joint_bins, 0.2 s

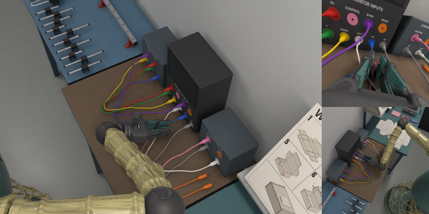R joints 93 29 56 120 8 95 123, 760 -81 32, 93 -20 -31, -21 -98 0, 17. Torso joints 615. Camera 367 -743 1333, 27 48 -83, 87 -49 0

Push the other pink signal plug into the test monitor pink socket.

128 128 128 128 128 128 128 0 128
